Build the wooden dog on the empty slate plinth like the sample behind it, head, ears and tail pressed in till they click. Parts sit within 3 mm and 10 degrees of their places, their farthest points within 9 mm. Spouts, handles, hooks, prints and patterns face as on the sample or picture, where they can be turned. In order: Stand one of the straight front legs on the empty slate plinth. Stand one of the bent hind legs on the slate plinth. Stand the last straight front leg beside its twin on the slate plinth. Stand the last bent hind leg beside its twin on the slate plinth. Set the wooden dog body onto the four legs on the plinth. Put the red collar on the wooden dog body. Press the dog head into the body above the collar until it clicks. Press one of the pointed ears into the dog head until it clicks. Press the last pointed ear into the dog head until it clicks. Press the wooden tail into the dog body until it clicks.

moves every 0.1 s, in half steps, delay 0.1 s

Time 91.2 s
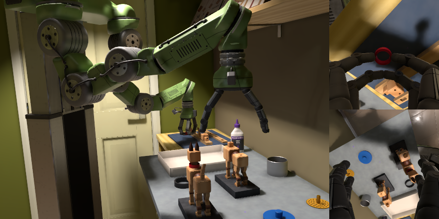C509 R541544435500600500403500523126t518426647i518574647m482574647r482426647e474503466 L531598641500600500551500586025t518518631i518477631m482494631r482506631e471548591

L580454454
L570462428
L556468409
L543472400
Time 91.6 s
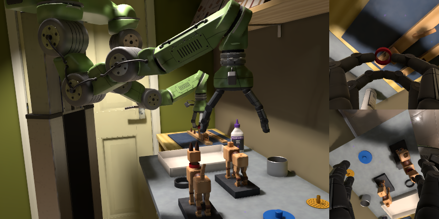C509 R541544435500600500403500523126t518426647i518574647m482574647r482426647e474503466 L547589631499600500551500586025t518518631i518477631m482494631r482506631e481544594

L534476394
L528478391
L522482390
L518482389
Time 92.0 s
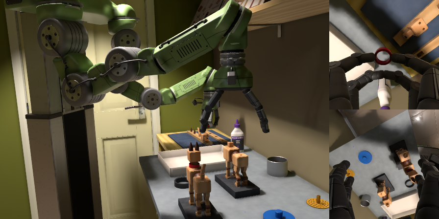C509 R541544435500600500403500523126t518426647i518574647m482574647r482426647e474503466 L554585609500600501551499586025t518518631i518477631m482494631r482506631e483543589

L514480389
L512480388e509490475
L509480388
L506480389
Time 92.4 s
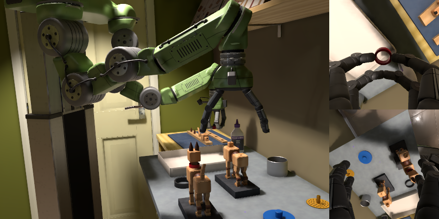C509 R541544435500600500403500523126t518426647i518574647m482574647r482426647e474503466 L558581586500600501551499586025t518518631i518477631m482494631r482506631e484541583

L506480389
L505480387
L503480387
L502480389
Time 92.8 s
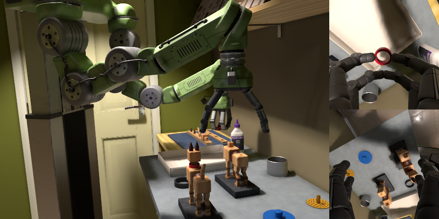C509 R541544435500600500403500523126t518426647i518574647m482574647r482426647e474503466 L559577562500600501551499586025t518518631i518477631m482494631r482506631e487540577

L500480388
L500480388
L498480388498500498500
L498482390
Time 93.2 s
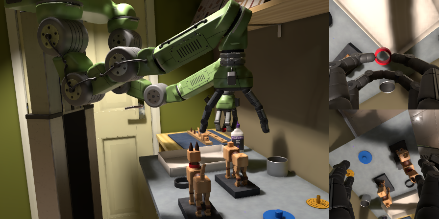C509 R541544434500600500403500523126t518426647i518574647m482574647r482426647e474503466 L560573539500600501551499586025t518518631i518477631m482494631r482506631e492537569

L496484387
L496486389
L495492395
L495498408
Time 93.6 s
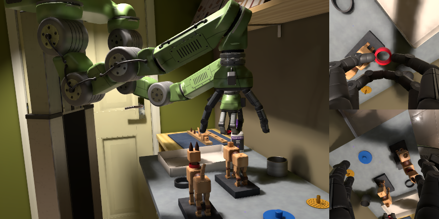C509 R541544434500600500403500523126t518426647i518574647m482574647r482426647e474503466 L559571516500600501551499586025t518518631i518477631m482494631r482506631e498535558

L497508436
L498516465
L498512487
L498504498
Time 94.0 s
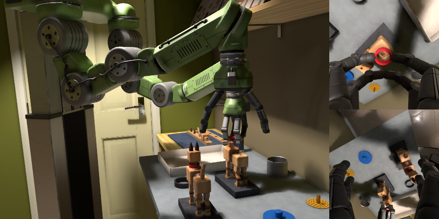C509 R541545434500600500403500523126t518426647i518574647m482574647r482426647e474503466 L559573503500600501551499586025t518518631i518477631m482494631r482506631e501534549

hold
L499500504500500500500
hold
L498498502
hold
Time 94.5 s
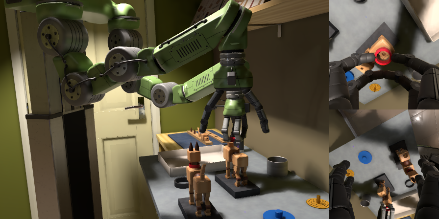C509 R541544434500600500403500523126t518426647i518574647m482574647r482426647e474503466 L559573503500600501551499586025t518518631i518477631m482494631r482506631e501535549

L497500504500500502500
L499504504499500504500
hold
Re504502499 L500502502e502492500
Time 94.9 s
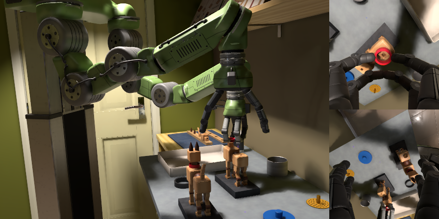C509 R541544434500600500403500523126t518426647i518574647m482574647r482426647e474503466 L559574503499600501551500586025t518518631i518477631m482494631r482506631e502535549

L500504502
L497508504
L497512504
L500510502
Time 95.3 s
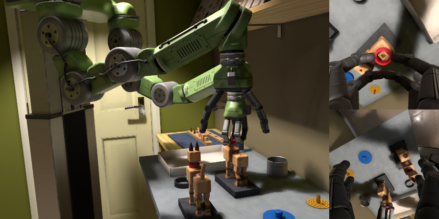C509 R541545434500600500403500523126t518426647i518574647m482574647r482426647e474503466 L559575504499600500551500586025t518518631i518477631m482494631r482506631e501534549

L500510502
L498510502
L498510502
L498508502
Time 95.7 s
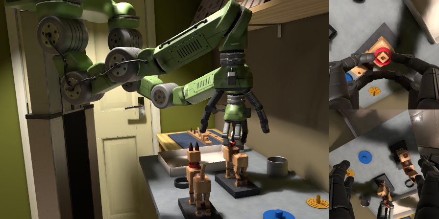C509 R541544434500600500403500523126t518426647i518574647m482574647r482426647e474503466 L559578504499600500551500586025t518518631i518477631m482494631r482506631e501536550

L498504502
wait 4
L499500504
hold
hold
hold
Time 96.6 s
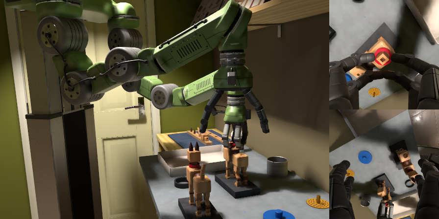C509 R541544434500600500403500523126t518426647i518574647m482574647r482426647e474503466 L559579504499600500551500586025t518518631i518477631m482494631r482506631e501537550

L498498502t500496499i500507498m500506497r500494497
Lt500500501i500501500m500501500r500499500
L498498502t500501500i500499500m500499500r500501500
Lt500501499i500499500m500498500r500502500
Lt500502499i500498500m500498499r500502499
L498496502t500503499i500498499m500497499r500503499
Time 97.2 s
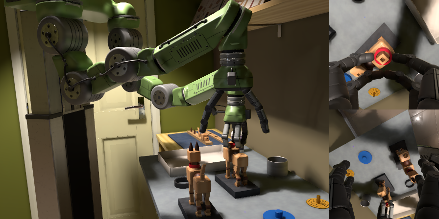C509 R541544434500600500403500523126t518426647i518574647m482574647r482426647e474503466 L559579504499600500551500586029t518520631i518475631m482492631r482508631e501537550

L498478502t500508500i500491500m500488500r500512500
L498458502t500511500i500487507m500479500r500521500
L500446502m500481500r500519500
L499450504t500503500i500496504
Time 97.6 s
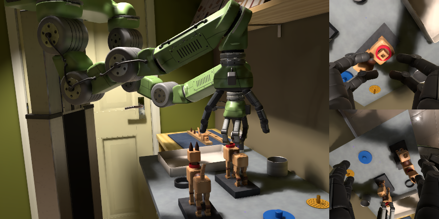C509 R541544434500600500403500523126t518426647i518574647m482574647r482426647e474503466 L559574504499600500551500586049t518530631i518465635m482478631r482522631e501535550

L499468504i500502498
L498488502i500504495
Lt500499500i500504494
Li500504496
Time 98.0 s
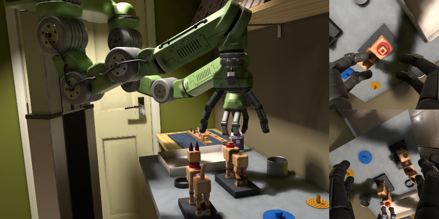C509 R541544434500600500403500523126t518426647i518574647m482574647r482426647e474503466 L559568504499600500551500586049t518531631i518466634m482470631r482530631e502530549

Lr500501500
Lt500505505i500497504m500495505r500506505
Lt500516513i500482514m500481514r500519514
Lt500531516i500467516m500466516r500533516
Lt500532510i500464509m500464509r500535509
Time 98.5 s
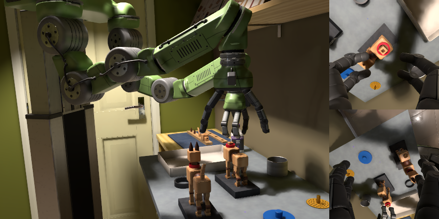C509 R541544434500600500403500523126t518426647i518574647m482574647r482426647e474503466 L559568504499600500551500586059t518537637i518462637m482463637r482538637e502530549

Lt500525502i500477502m500477502
Lt500514499i500489499m500489499r500511499
Li500497500r500504500
Lt500502500m500499500
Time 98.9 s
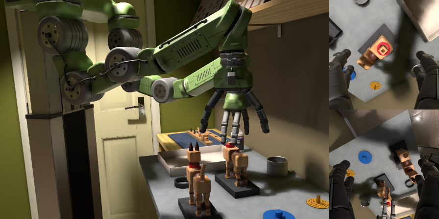C509 R541544434500600500403500523126t518426647i518574647m482574647r482426647e474503466 L559568504499600500551500586126t518574647i518426646m482426646r482574646e502530549

L499496504t500494500i500504500m500504500r500496500
L502488513500496500500t500488500i500510500m500510500r500489500
L505482527500490500500t500488500i500512500m500513500r500488500
L510480555500480500500t500491500i500511500m500512500r500488500
L516484580500472500500t500494500i500511500m500512500r500488500
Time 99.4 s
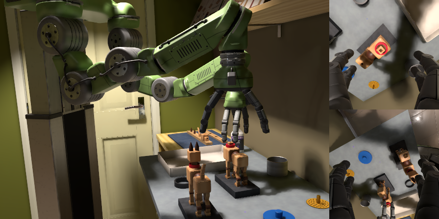C509 R541545434500600500403500523126t518426647i518574647m482574647r482426647e474503466 L560567506499600500548500588112t518563647i518435647m482436647r482564647e502529550

L518488599500462500500t500495500i500511500m500512500r500488500
L519492607502456500500t500495500i500511500m500512500r500488500
L516496611502450500500t500494500i500511500m500512500r500488500
L514496610502446498500t500493500i500511500m500505500r500490500
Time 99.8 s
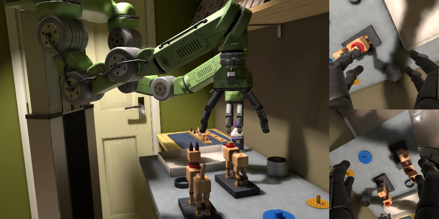C509 R541544434500600500403500523126t518426647i518574647m482574647r482426647e474503466 L563564524499600500525500597091t518555647i518449647m482450646r482550647e501529560

L510496612502442498500t500492500i500505500m500505500r500495500
L508496611502440500500t500491500i500505500m500504500r500497500
L504500613502436500500t500495500i500501500m500501500r500499500
L502500612502434500500t500500499i500508500m500507500r500492500
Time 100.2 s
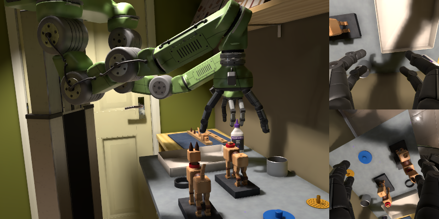C509 R541544434500600500403500523126t518426647i518574647m482574647r482426647e474503466 L566564547499600500485500599072t518546647i518458647m482458646r482541647e498529570

L498498609502434500500t500499500i500501500m500502500r500499500
L494498609502434500500t500498500i500502500m500503500r500498500
L490498608502434498500t500491500i500508499m500508499r500493499
L488498610502434498500t500497500i500499500m500499500r500502500
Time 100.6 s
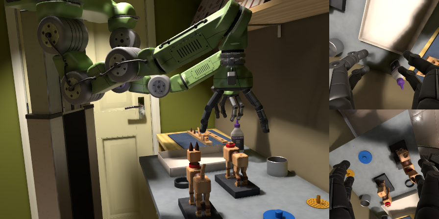C509 R541544435500600500403500523126t518426647i518574647m482574647r482426647e474503466 L566564570499600500441500581066t518543647i518461647m482461646r482538647e495528578

L484498609502434500500i500497500
L482498609500434500500
L478500608500438500500
L474502609502440500500
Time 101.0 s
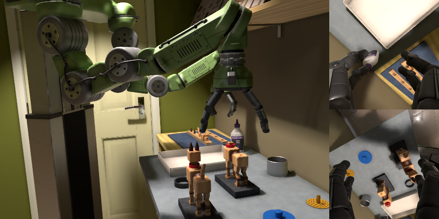C509 R541544435500600500403500523126t518426647i518574647m482574647r482426647e474503466 L563564592500600499411500545063t518540647i518461647m482461646r482539647e492528585

L472508607502444500500m500499500
L471516604502448500500
L467530600502454500500
L466544593502458500500
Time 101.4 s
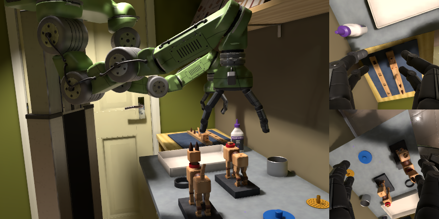C509 R541544435500600500403500523126t518426647i518574647m482574647r482426647e474503466 L558565615500600499400500506064t518540647i518460647m482460646r482540647e490530592

L469562582502466498500
L474576566502474498500
L479584545502484500500
L487582528502490500500
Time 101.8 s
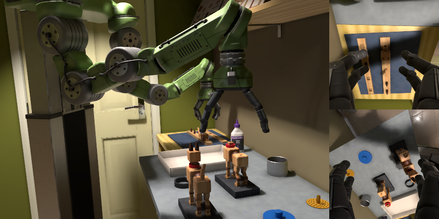C509 R541544435500600500403500523126t518426647i518574647m482574647r482426647e474503466 L552578632500600500402500480064t518540647i518460647m482460646r482540647e489541597

L492568513
L495546503500498498500
L498522500
L498506500
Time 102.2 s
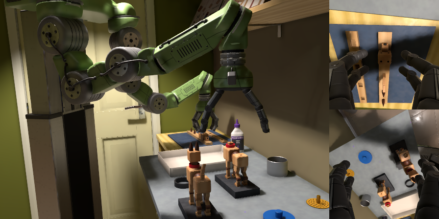C509 R541544435500600500403500523126t518426647i518574647m482574647r482426647e474503466 L551592636500600500403499476064t518540647i518460647m482460646r482540647e487549598

hold
hold
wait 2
L498496498
L499496496
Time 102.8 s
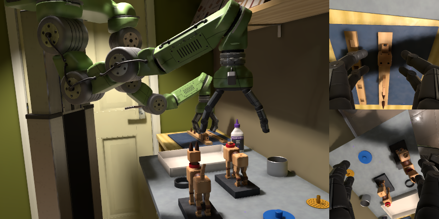C509 R541544435500600500403500523126t518426647i518574647m482574647r482426647e474503466 L551593636500600500403500476064t518540647i518460647m482460646r482540647e487550598

hold
hold
hold
L496512499500498500500t500495500i500505500m500505500r500495500e500516500
L496526499
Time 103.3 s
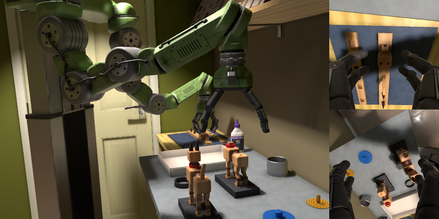C509 R541544435500600500403500523126t518426647i518574647m482574647r482426647e474503466 L551593635500600500403500476064t518540647i518460647m482460646r482540647e487550598

L496536499t500495500i500505500m500505500r500495500
L498532500t500495500i500505500m500505500r500495500
L496528499t500495500i500505500m500505500r500495500
L498516500t500495500i500505500m500505500r500495500
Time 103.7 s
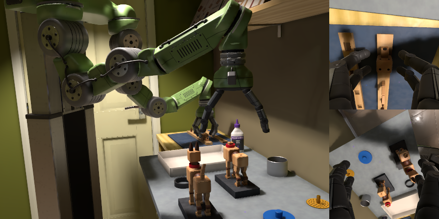C509 R541544435500600500403500523126t518426647i518574647m482574647r482426647e474504466 L551600635500600500403500475052t518534647i518466647m482466647r482534647e486554597

L498506500t500495500i500505500m500505500r500495500
Lt500495500i500505500m500505500r500495500
Lt500494500i500505500m500505500r500495500
Lt500495500i500505500m500505500r500495500
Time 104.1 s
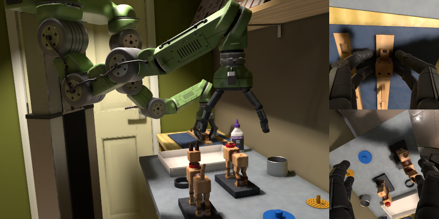C509 R541544435500600500403500523126t518426647i518574647m482574647r482426647e474504466 L550602635500600500403500475040t518528647i518472647m482471647r482528647e485555597

Lt500495500i500505500m500505500r500495500
Lt500495500i500505500m500505500r500495500
Lt500495500i500505500m500505500r500494500
Lt500495500i500505500m500499500r500499500
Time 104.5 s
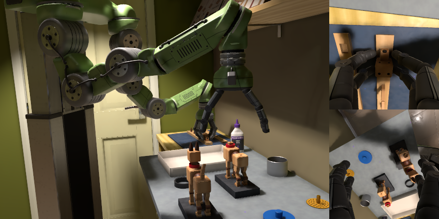C509 R541544435500600500403500523126t518426647i518574647m482574647r482426647e474504466 L550602635500600500403500475027t518521647i518477647m482476647r482523647e485555597

L498500500t500495500i500505500m500499500
Lt500495500i500505500r500500499
Lt500495500i500505500
Lt500500499i500505500
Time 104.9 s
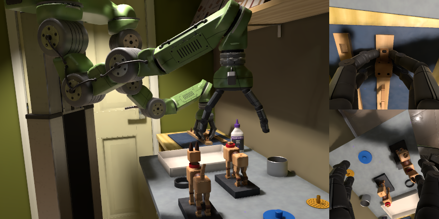C509 R541544435500600500403500523126t518426647i518574647m482574647r482426647e474504466 L550602635500600500403500475016t518515647i518483647m482475647r482523647e485555597

Lt500493497i500510496m500511497r500489497
Lt500481490i500526486m500528488r500472488
Lt500470483i500539474m500541477r500458477
Lt500468481i500541472m500543475r500456474
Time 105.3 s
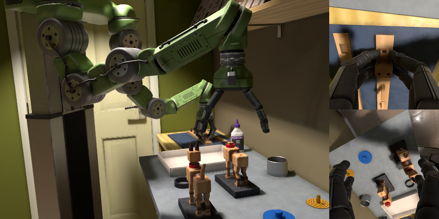C509 R541544435500600500403500523126t518426647i518574647m482574647r482426647e474504466 L550602635500600500403500475012t518514646i518486646m482478646r482522646e485555597

Lt500469482r500457475
Lt500470482
L498494500
L498480500
L498460498502502500500
L503434486500506500500
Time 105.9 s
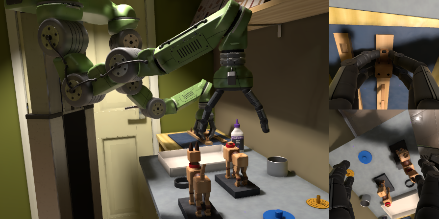C509 R541544435500600500403500523126t518426647i518574647m482574647r482426647e474504466 L550601635500600500403500475010t518513646i518486646m482478646r482520646e485554597

L505418470500514500500
L510414447500526500500
L516422426500538500500
L519436408500550502500
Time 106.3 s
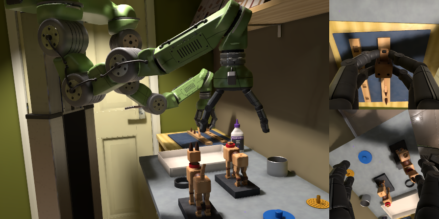C509 R541544435500600500403500523126t518426647i518574647m482574647r482426647e474504466 L552586630500600501401500485010t518513646i518486646m482478646r482520646e487548596

L521450398500560502500
L519462396498566502500
L518472400498570500500
L518480404498570500500
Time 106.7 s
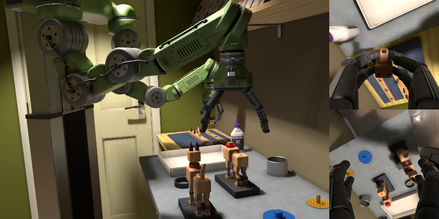C509 R541544435500600500403500523126t518426647i518574647m482574647r482426647e474504466 L556575610500600501403500524010t518513646i518486646m482478646r482520646e487540590

L515484407498570500500
L514484411498570500500
L512486415500570500500
L511486417500570500500
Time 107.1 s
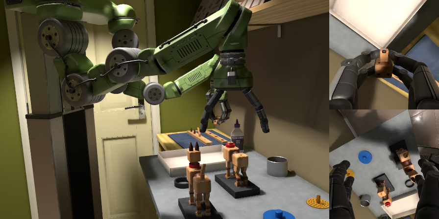C509 R541544435500600500403500523126t518426647i518574647m482574647r482426647e474504466 L560572591500600501427500568010t518513646i518486646m482478646r482520646e488536584

L509486418498570500500
L507486418498568500500
L507488420498568500500
L507486418498570500500
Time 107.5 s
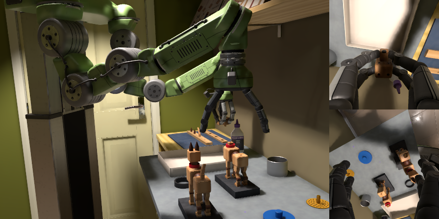C509 R541544435500600500403500523126t518426647i518574647m482574647r482426647e474504466 L562569574500600501469499595010t518513646i518486646m482478646r482520646e490533579

L505486418500570500500
L503486417500570500500
L501486417498568500500
L499486414498568500500
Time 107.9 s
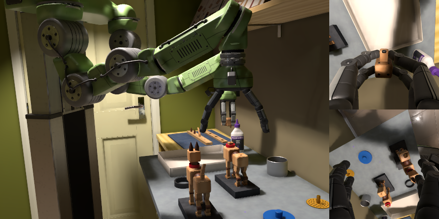C509 R541544434500600500403500523126t518426647i518574647m482574647r482426647e474504466 L564567557500600501518499598010t518513646i518486646m482478646r482520646e493528574

L496486410498570500500
L493486407498570500500
L487488404498570500500
L482488399498568500500
